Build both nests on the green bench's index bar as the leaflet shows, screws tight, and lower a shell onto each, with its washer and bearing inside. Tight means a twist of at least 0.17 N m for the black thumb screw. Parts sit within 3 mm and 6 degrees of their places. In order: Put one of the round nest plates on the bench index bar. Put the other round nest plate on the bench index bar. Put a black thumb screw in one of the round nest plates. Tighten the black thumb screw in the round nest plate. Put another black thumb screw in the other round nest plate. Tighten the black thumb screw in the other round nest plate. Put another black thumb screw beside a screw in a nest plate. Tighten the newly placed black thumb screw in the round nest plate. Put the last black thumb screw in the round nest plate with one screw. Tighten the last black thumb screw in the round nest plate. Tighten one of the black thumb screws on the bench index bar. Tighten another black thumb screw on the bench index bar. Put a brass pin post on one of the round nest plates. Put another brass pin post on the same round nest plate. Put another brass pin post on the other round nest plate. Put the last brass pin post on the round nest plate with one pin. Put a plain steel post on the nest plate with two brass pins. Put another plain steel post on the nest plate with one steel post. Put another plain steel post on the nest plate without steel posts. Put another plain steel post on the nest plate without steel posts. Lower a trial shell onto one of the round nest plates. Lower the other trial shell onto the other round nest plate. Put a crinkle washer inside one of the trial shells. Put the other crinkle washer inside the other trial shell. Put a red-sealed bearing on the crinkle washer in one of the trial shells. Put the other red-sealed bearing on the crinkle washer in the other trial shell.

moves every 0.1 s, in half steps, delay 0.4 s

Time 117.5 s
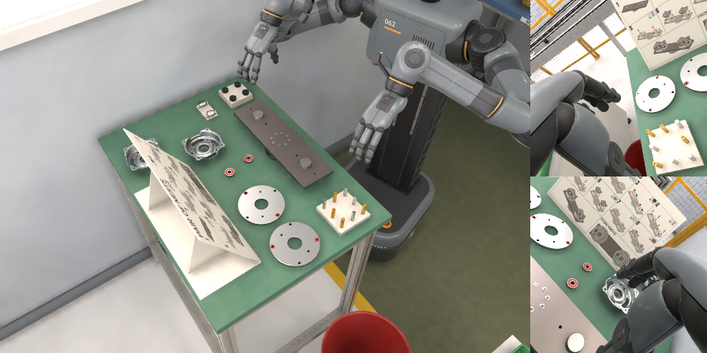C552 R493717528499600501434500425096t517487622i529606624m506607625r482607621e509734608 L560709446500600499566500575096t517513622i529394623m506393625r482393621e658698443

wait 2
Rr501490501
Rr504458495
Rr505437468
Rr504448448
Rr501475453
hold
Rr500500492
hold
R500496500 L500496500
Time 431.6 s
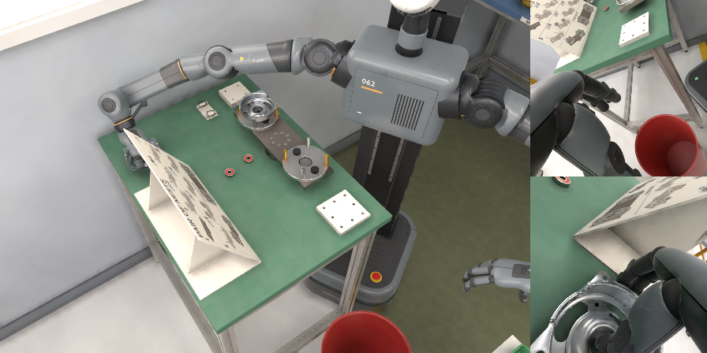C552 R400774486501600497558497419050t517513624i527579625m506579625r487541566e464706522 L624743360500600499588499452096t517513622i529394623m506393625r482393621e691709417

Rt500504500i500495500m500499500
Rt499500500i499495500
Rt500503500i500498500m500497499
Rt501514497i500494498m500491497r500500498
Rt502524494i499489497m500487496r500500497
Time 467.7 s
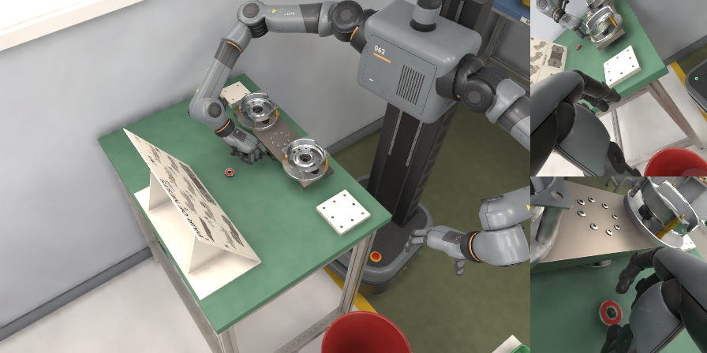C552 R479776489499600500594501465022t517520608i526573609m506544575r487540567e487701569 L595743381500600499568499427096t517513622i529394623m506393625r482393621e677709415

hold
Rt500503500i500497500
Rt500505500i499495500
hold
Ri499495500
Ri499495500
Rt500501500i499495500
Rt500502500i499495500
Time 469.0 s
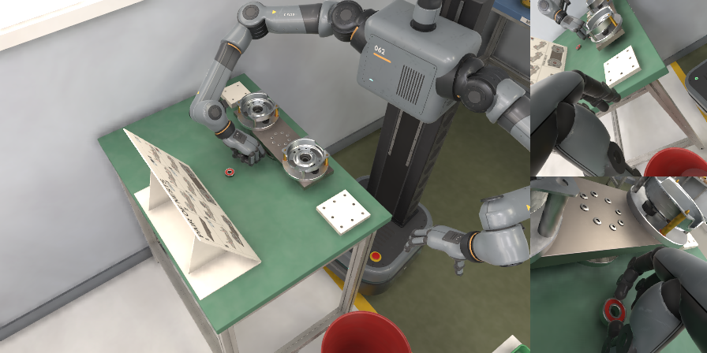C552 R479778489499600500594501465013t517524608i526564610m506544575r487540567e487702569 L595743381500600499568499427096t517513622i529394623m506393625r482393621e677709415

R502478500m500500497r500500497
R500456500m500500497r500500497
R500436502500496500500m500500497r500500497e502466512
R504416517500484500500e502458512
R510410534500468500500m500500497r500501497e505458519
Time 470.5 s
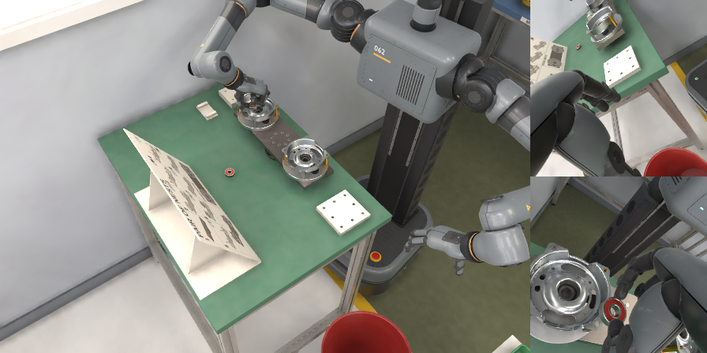C552 R486741516499600498594502534012t517525608i526565609m506544564r487542557e493682583 L595743381500600500568499427096t517513622i529394623m506393625r482393621e677709415

R500564500502498500500 L500500498
R500546498
R500524500 L502500500
L500500502
hold
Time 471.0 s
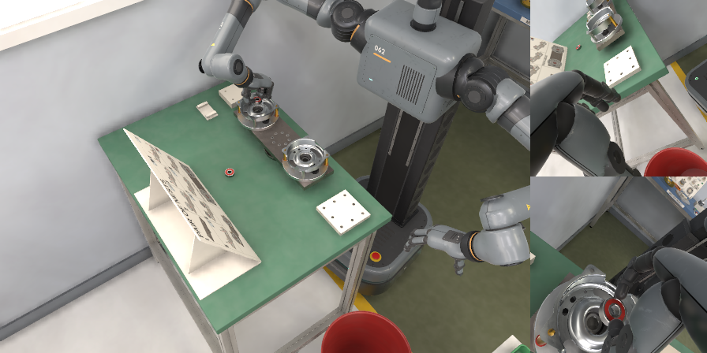C552 R489752529500600499582501557012t517525608i526565609m506544564r487542556e497680589 L595743381500600499568499427096t517513622i529394623m506393625r482393621e677709415

hold
R500502500
R502504500
R502508500
R500510500
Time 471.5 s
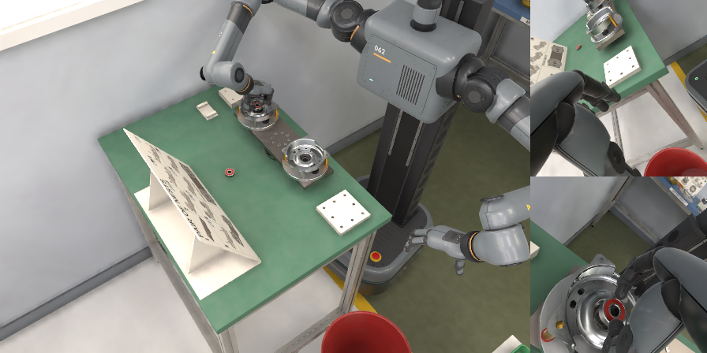C552 R489756529499600499582501557012t517525608i526565609m506544564r487542556e496682588 L595743381500600499568499427096t517513622i529394623m506393625r482393621e677709415

R500512500
R500512500
hold
hold
R500500500
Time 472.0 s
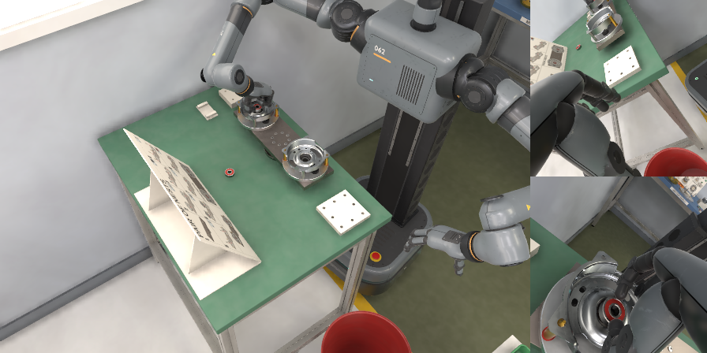C552 R489758529499600499582501557012t517525608i526565609m506544564r487542556e496683588 L595743381500600499568499427096t517513622i529394623m506393625r482393621e677709415

hold
Rt500504498i500495498m500501500r500501500
Rt500501499i500498499r500501500
Rt500499500i500501500m500499500r500499500
Rt500498500m500499500r500499500
Rt500497500i500502500
Rt500498500i500504500m500500504r500499503
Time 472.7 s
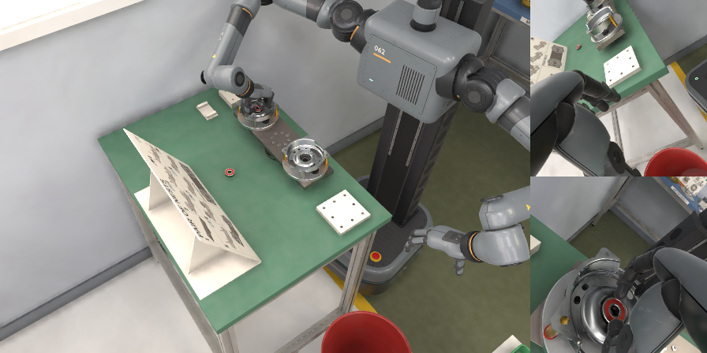C552 R489759529499600499582501557013t517525608i526565609m506544564r486542556e495684588 L595743381500600499568499427096t517513622i529394623m506393625r482393621e677709415

Rm500500506r500499505
Rt500501500m500499507r500499508
Rm500500506
R500496500m500501505r500500505
R500492500
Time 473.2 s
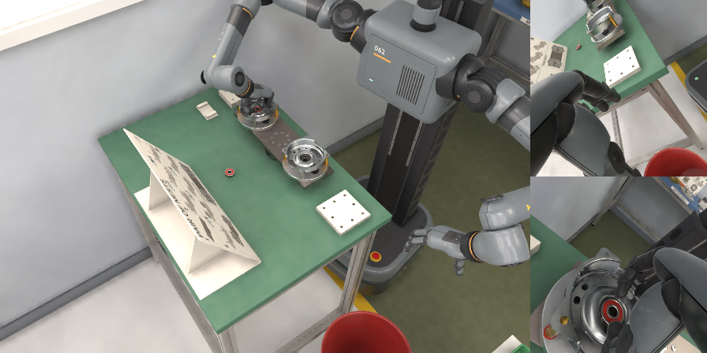C552 R489759528499600499582501557016t517523608i526567609m506543564r487542557e495684588 L595743381500600499568499427096t517513622i529394623m506393625r482393621e677709415

Rm500501502
hold
Rm500500501
hold
R500494500t500497500i500503500
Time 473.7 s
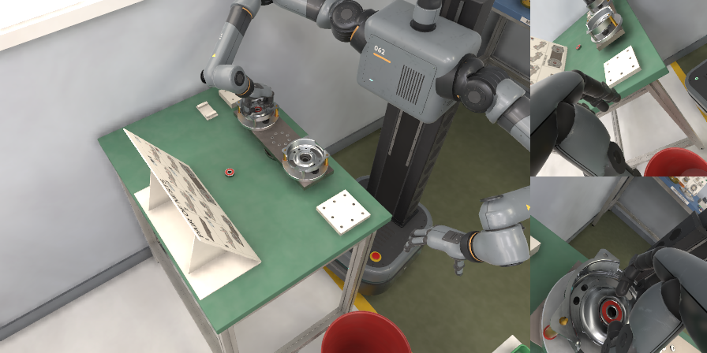C552 R489759528499600499582501557016t517524608i526569609m506544574r487541566e495683588 L595743381500600499568499427096t517513622i529394623m506393625r482393621e677709415

R500468500t500496500i500504500
R499440496500502500500
R489432476500514500500
R477444450500528500500
R465478429500538498500
R459512416500544498500
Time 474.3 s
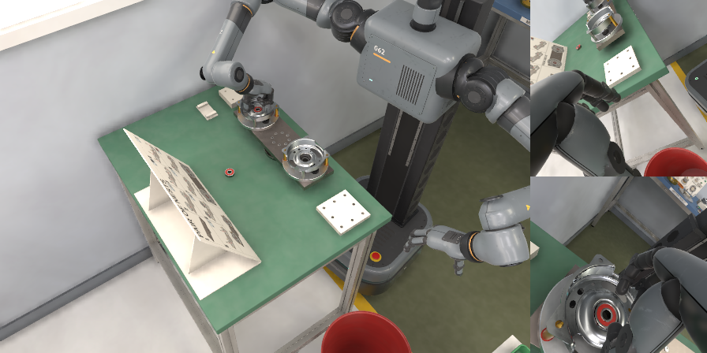C552 R488754528499600499582501557021t517521608i526572609m506544575r487541566e496682588 L595743381500600499568499427096t517513622i529394623m506393625r482393621e677709415

R460532412500550500500e471532444 L500500500
R460536412500556500500e477528446 L500500500
R461534414498558502500
R459536414498558502500
R459540416500556502500
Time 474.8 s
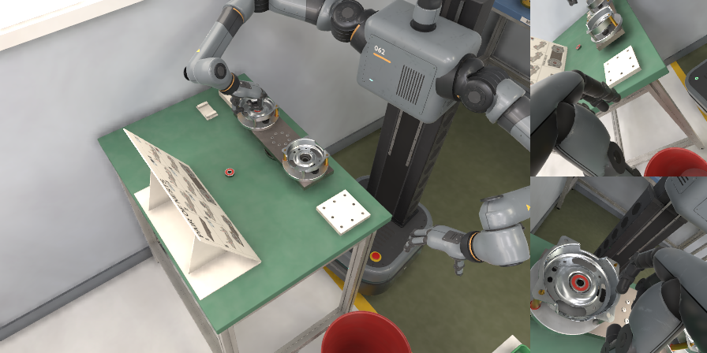C552 R481747512500600500596500528022t517520608i526573609m506544575r487541566e491685580 L595743381500600499568499427096t517513622i529394623m506393625r482393621e677709415

R461544416500554502500
R464552422498548502500
R469560433498540502500
R480558455498530502500
R489548476498518502500
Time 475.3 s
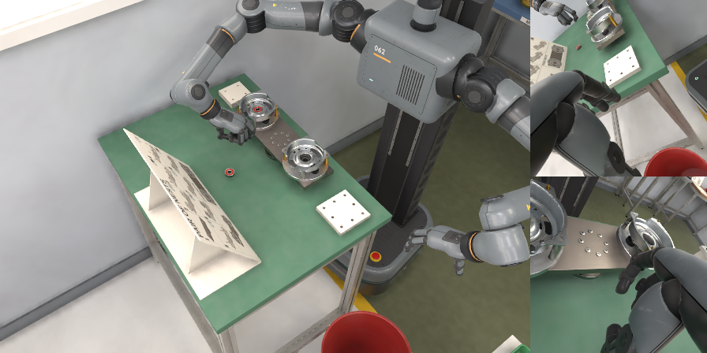C552 R470756488500600500597500476022t517520608i526573609m506544575r487541566e486694565 L595743381500600499568499427096t517513622i529394623m506393625r482393621e677709415

R495530493500510502500
R498512500
hold
hold
R502520500
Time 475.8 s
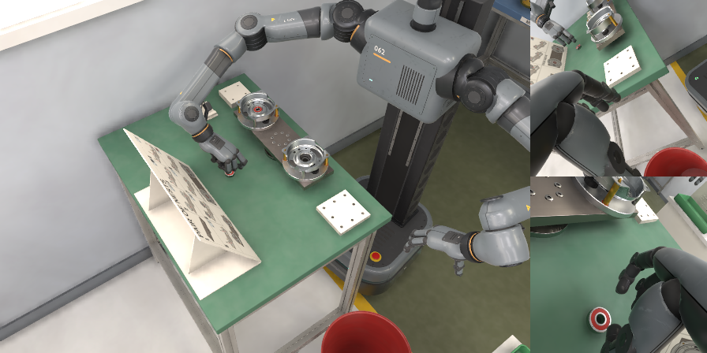C552 R464770475500600500586500450022t517520608i526573609m506544575r487541566e486703555 L595743381500600499568499427096t517513622i529394623m506393625r482393621e677709415

R502538500498498500500
R502538500
R500526500
R500512500
hold
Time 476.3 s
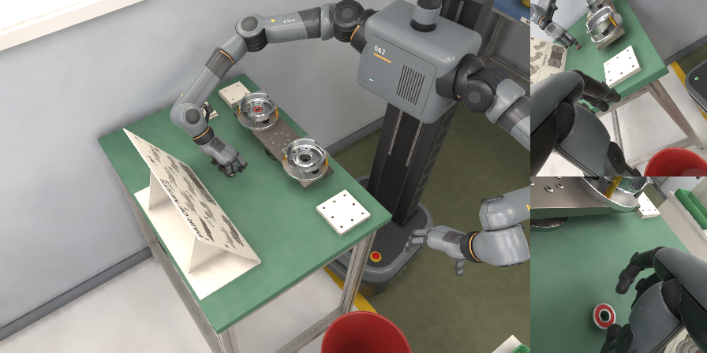C552 R464773475499600499586500449022t517520608i526573609m506544575r487541566e486704555 L595743381500600499568499427096t517513622i529394623m506393625r482393621e677709415

hold
Rt500503500i500497500
Rt500505500i500495500
Ri500495500
Ri500495500
Ri500495500
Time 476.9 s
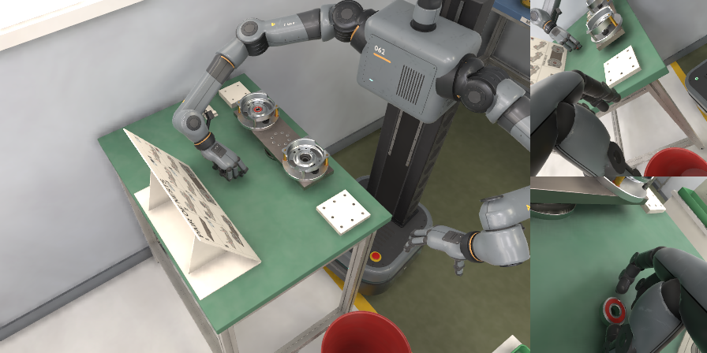C552 R464778475499600499586500449022t517520608i526573609m506544575r487541566e486707554 L595743381500600499568499427096t517513622i529394623m506393625r482393621e677709415

Rt500501500i500495500
Rt500502500i500497500
Rt500501499i500498499
Rt501503498i500497498m500500497r500500498
R500492500r500500497
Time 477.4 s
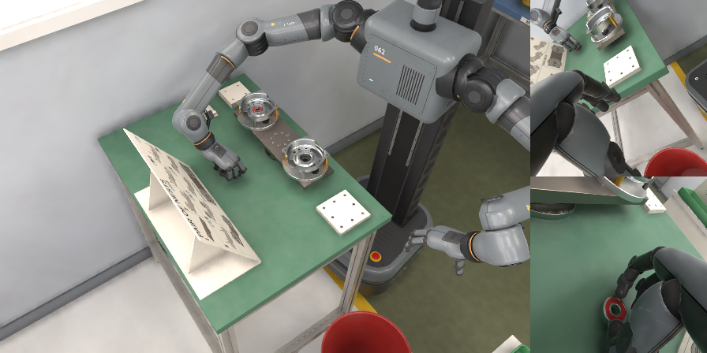C552 R464778475499600499586500449013t517525608i526566609m506544575r487541566e486707554 L595743381500600499568499427096t517513622i529394623m506393625r482393621e677709415

R502478500t501506498i500494498m500500497
R508454501500494502500i500493497m500500497r500500497
R518436500500486502500t501506498i500492497m500500497r500500497
R543426498500478500500t501507497i499491496m500500497
R567428497500470498500m500500497r500500497
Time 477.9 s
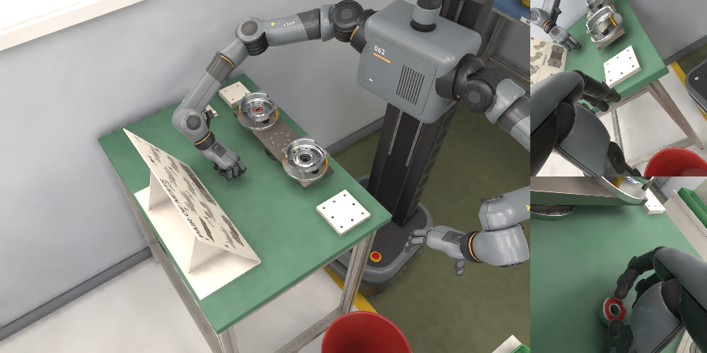C552 R464777475499600499586500449013t517526608i526565609m506544572r487541564e486706554 L595743381500600499568499427096t517513622i529394623m506393625r482393621e677709415

R585438498502462498500
R593448499502458500500m500500497r500501497
R595452497500456500500
R595452499500456498500m500500497r500501498
R597452497500456498500
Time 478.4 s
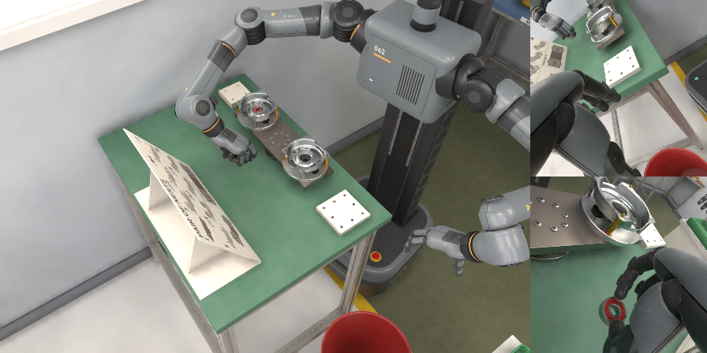C552 R475760475499600498594501467012t517526608i526565609m506544568r487541560e485699557 L595743381500600499568499427096t517513622i529394623m506393625r482393621e677709415

R599454497502456498500e498480471
R599458497502458498500
R597466497500460498500
R589498498500466500500
R573532498500474500500
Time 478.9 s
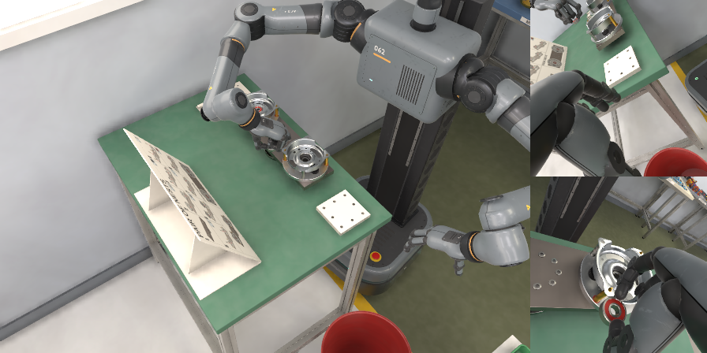C552 R501747474499600498600501507012t516526608i526565609m506544564r487542557e485693555 L595743381500600499568499427096t517513622i529394623m506393625r482393621e677709415

R541552498500486498500
R512558500
R500552500
R498536502
hold
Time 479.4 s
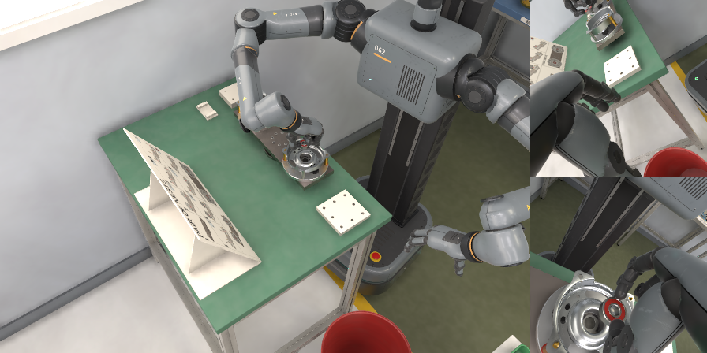C552 R524746474499600498593501537012t516526608i526565609m506544564r487542557e485692545 L595743381500600499568499427096t517513622i529394623m506393625r482393621e677709415

R502504500
hold
hold
R500502500504500499500
R500504498508500499500
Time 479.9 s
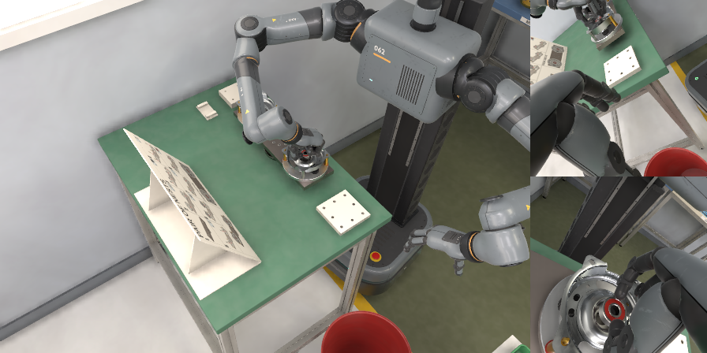C552 R524756474500600498593501538012t516526608i526565609m506544564r487542557e485697544 L595743381500600499568499427096t517513622i529394623m506393625r482393621e677709415

R500508498508500499500
R500510498
R500512500
R500512502
hold
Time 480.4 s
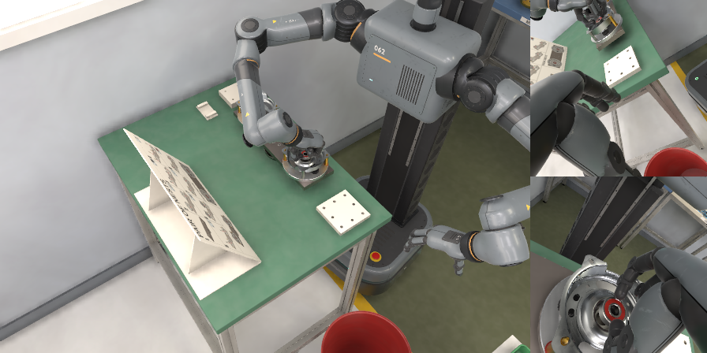C552 R524757473501600502593499538012t516526608i526565609m506544564r487542557e486698542 L595743381500600499568499427096t517513622i529394623m506393625r482393621e677709415

R500502500t502507498m500501499r500501499
hold
hold
R500488500
R500478500
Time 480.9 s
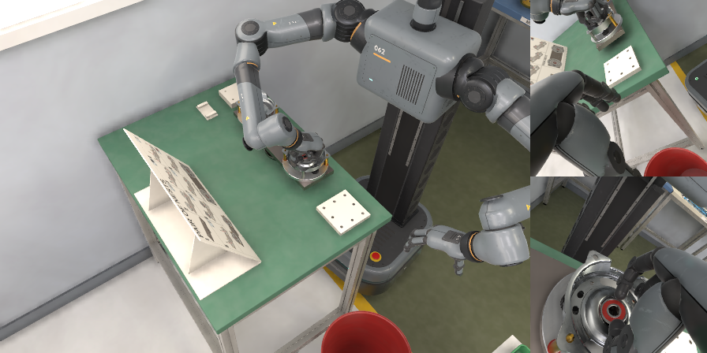C552 R525759474501600503593498538012t516526608i526565609m506544564r487542557e486699541 L595743381500600499568499427096t517513622i529394623m506393625r482393621e677709415

R500482500
hold
hold
hold
R500502498516500512500
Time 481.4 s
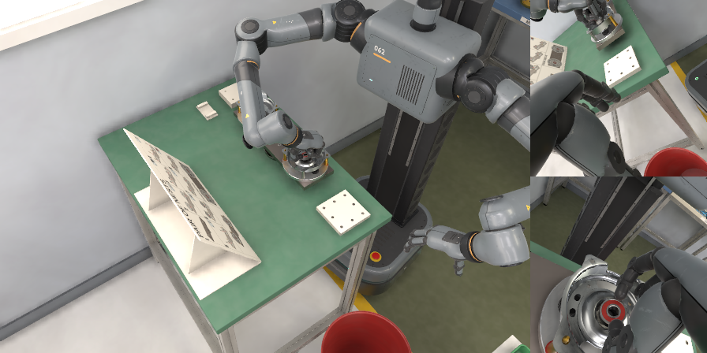C552 R524756473501600503593498538013t517525609i526564609m506545563r486543556e486698542 L595743381500600499568499427096t517513622i529394623m506393625r482393621e677709415

R503502494533498525500
R505504493536498529500
R505506493533500527500 L504500499
R502508498520500517500 L502500500
R500510502
R499518504
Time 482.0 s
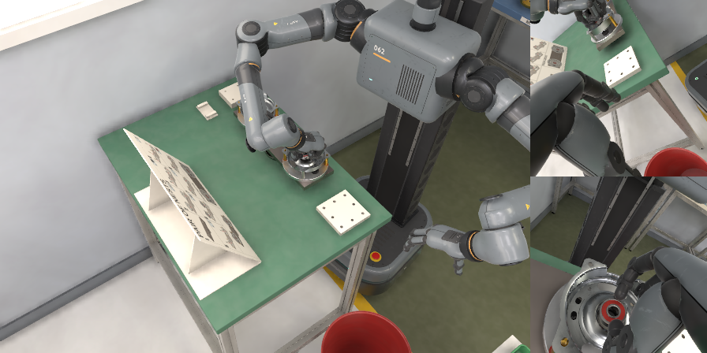C552 R524756474492599515592501538013t517525609i526564609m506545563r486543556e487697535 L595743381500600499568499427096t517513622i529394623m506393625r482393621e677709415

R498522502
hold
L498500498
L500500498
R500510498
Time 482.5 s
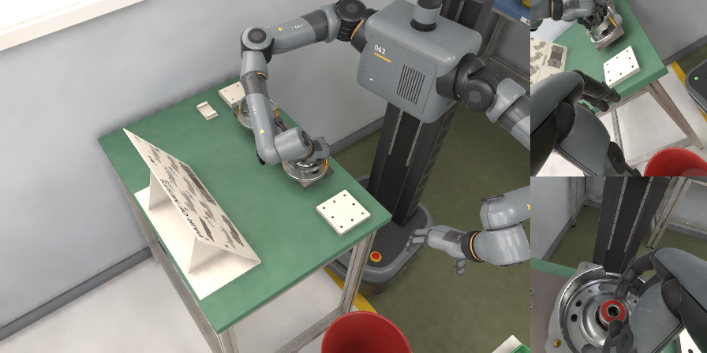C552 R525757473481594529592507539013t517525609i526564609m506545563r486542555e489696526 L596743381500600499568499427096t517513622i529394623m506393625r482393621e677709415

hold
R500498498
R500488498
R503488496
R502494498t503507497
hold
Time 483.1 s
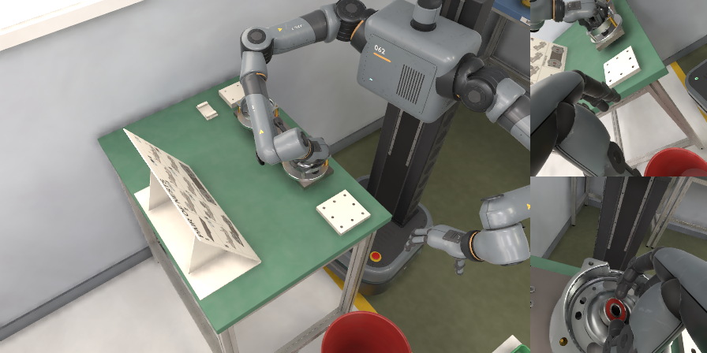C552 R525758474481594529592507539013t517526608i526565609m506545563r486542555e489696527 L596743381500600499568499427096t517513622i529394623m506393625r482393621e677709415

hold
R500500502 L498500500
hold
R500498502491500493500
R499498504472498482500
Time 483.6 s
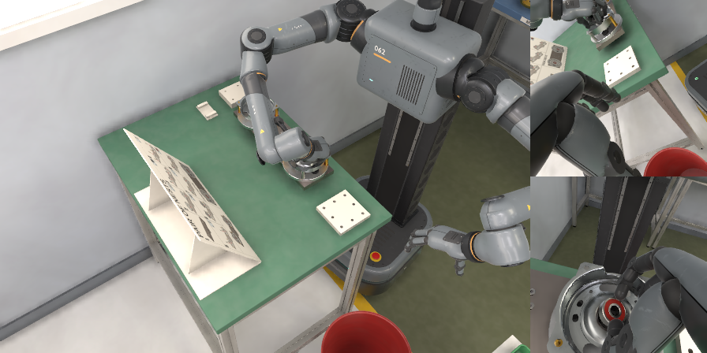C552 R525757473480593530592507539013t518525609i526565609m506545563r486543556e489695526 L596743381500600499569499427096t517513622i529394623m506393625r482393621e677709415

R497498506461498474500
R497498506459500474500
R499502504470500480500
R500508502
R500512498
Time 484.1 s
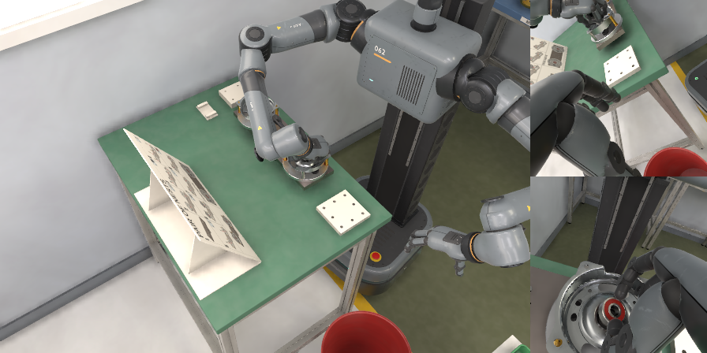C552 R525757473486597521592505539013t518525609i526565609m506545563r486543556e488696531 L596743380500600500569500427096t517513622i529394623m506393625r482393621e677709415

R500514498500500500500 L502502498
R502510500
hold
hold
R500500500
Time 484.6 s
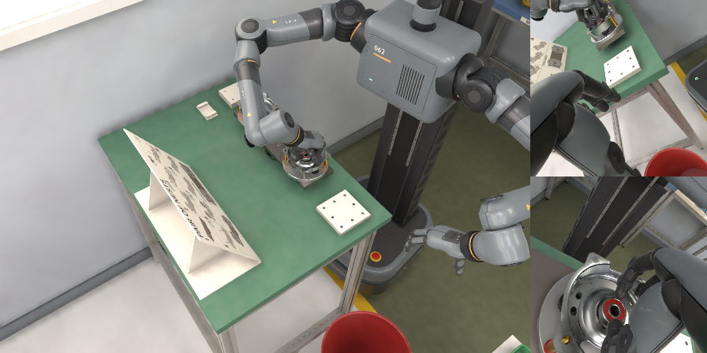C552 R525758473499600500592501539013t518525609i526565609m506545563r486543556e486699542 L595743381500600499568499427096t517513622i529394623m506393625r482393621e677709415

L500500500
Rt500504498i499496498
Rt499500500i500499500
Rt500499500i500501500
Rt500498500i500502500
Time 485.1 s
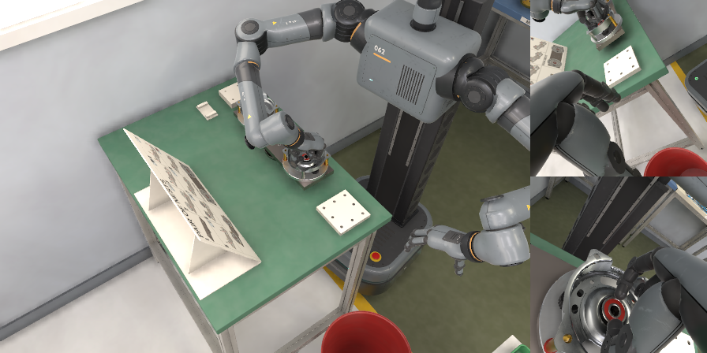C552 R525759473499600500592501539013t518525609i526565609m506545563r486543556e486699542 L596743381500600499568499427096t517513622i529394623m506393625r482393621e677709415

R500500500t500497500i500503500
Rt500499500i500504500m500499505r500498504
Rt500500499m500498507r500497506
Rt500501499i500501499m500499508r500498507
R500498500m500500506r500499506
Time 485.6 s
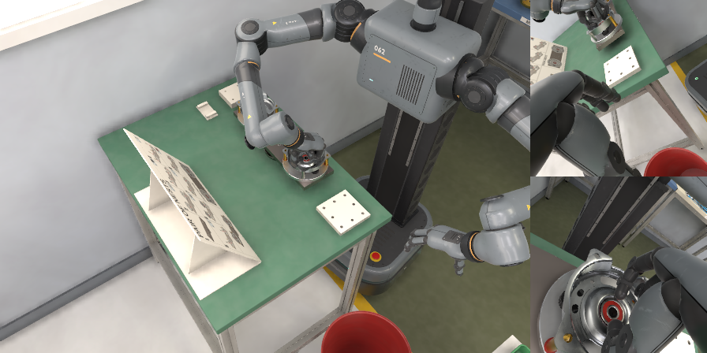C552 R525759473499600500592501539014t518524609i526565609m506545563r486543556e486699542 L595743381500600499568499427096t517513622i529394623m506393625r482393621e677709415

R500494500m500500504r500500504
R500492500m500500503r500500503
hold
hold
hold
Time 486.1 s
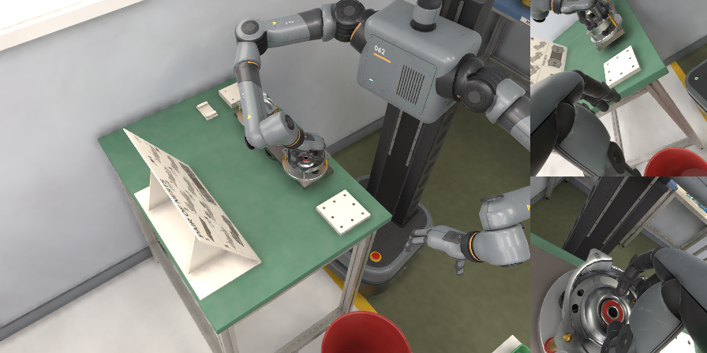C552 R525759473499600500592501539016t518524608i526568609m506544571r487540563e486699542 L595743381500600499568499427096t517513622i529394623m506393625r482393621e677709415

R500476500t500494500i501506500
R502450502500494500500t500491502i501511502
R507434505500462500500e502464474
R513432508500428500500t500495501
R515436508500410500500e512458439
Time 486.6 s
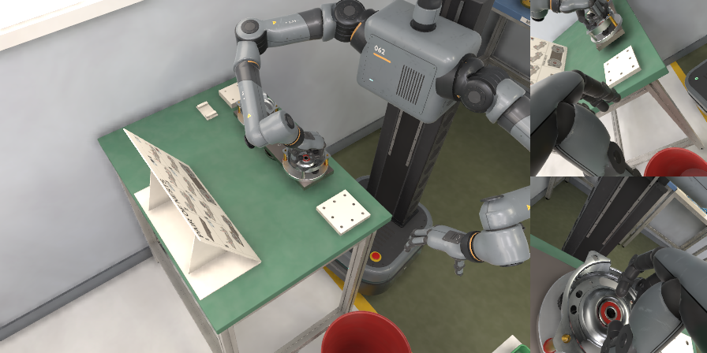C552 R525758473499600500592501539016t518524608i526569609m506543574r487540566e486699542 L595743381500600499568499427096t517513622i529394623m506393625r482393621e677709415

R515444506500406500500e518432440
R515450510500406500500e525404447
R514452512500406500500e534390458
R514448512502408500500e543388466
R517448510502412500500e547390480
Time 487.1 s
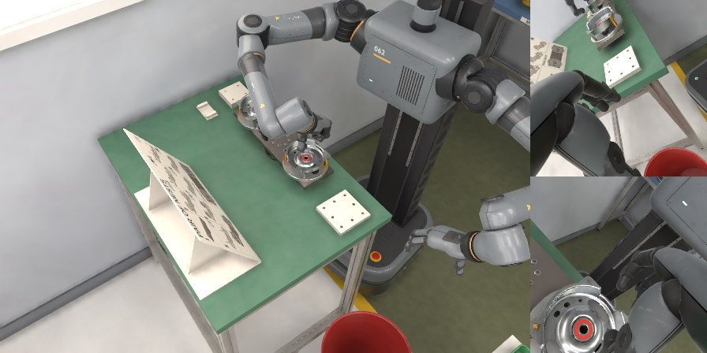C552 R528741475500600499559501580031t517514609i527579611m506543574r487540566e487690534 L595743381500600499568499427096t517513622i529394623m506393625r482393621e677709415

R517454510500426500500e545406494
R515464510500446500500e538428505
R507480507500472500500e522460505
R502492502500490500500
hold
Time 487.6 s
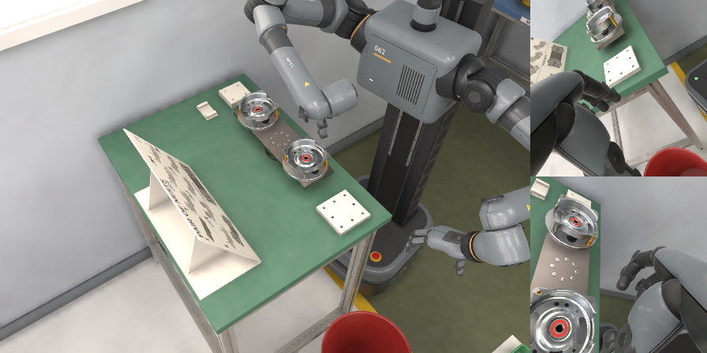C552 R532727477501600499479501598031t517514609i527579611m506543574r487540566e496662525 L596743381500600499568499427096t517513622i529394623m506393625r482393621e677709415

hold
L500500500
hold
hold
hold
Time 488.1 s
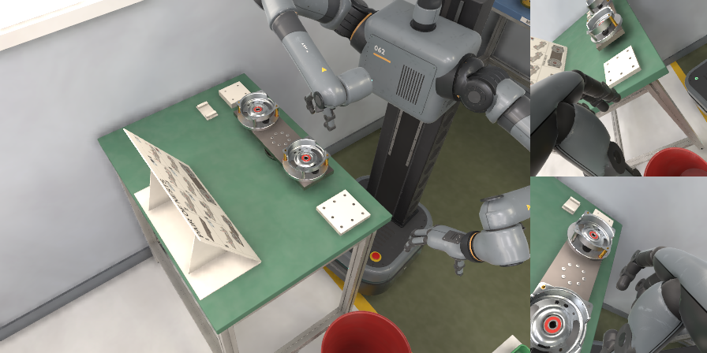C552 R533724478501600499460501592031t517514609i527579611m506543574r487540566e501652525 L595743381500600499568499427096t517513622i529394623m506393625r482393621e677709415

hold
hold
hold
hold
hold
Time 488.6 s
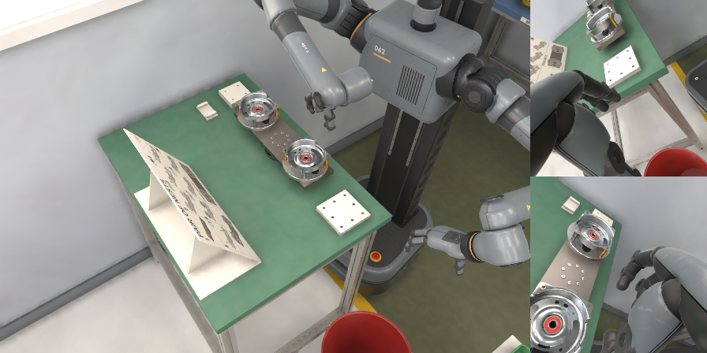C552 R533724478501600499461501592031t517514609i527579611m506543574r487540566e501652525 L595743381500600499568499427096t517513622i529394623m506393625r482393621e677709415

hold
hold
hold
hold
hold
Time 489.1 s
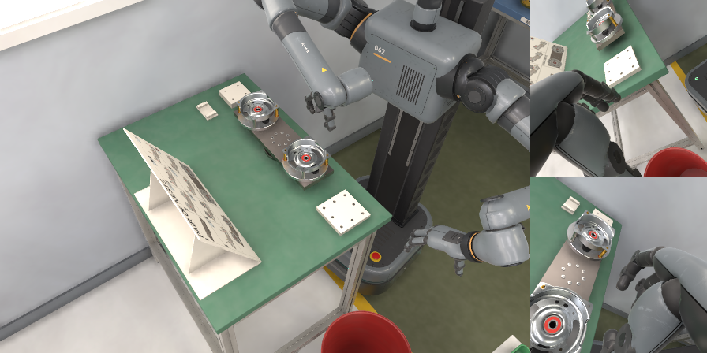C552 R533724478501600499461501592031t517514609i527579611m506543574r487540566e501652525 L595743381500600499568499427096t517513622i529394623m506393625r482393621e677709415

done
